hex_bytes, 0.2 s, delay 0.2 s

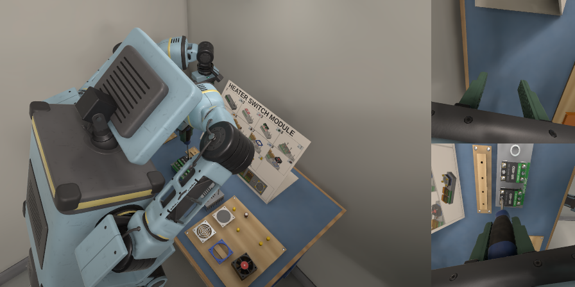R -78 777 691, -5 100 5, -56 1 -83, 29. L -16 847 1014, 1 100 0, -85 1 -52, 51. Base. Camera 973, 3 76 64, 100 -4 0

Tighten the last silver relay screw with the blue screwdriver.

7FB8017A67F57FC74BFFD8008008008008008008A7800800800
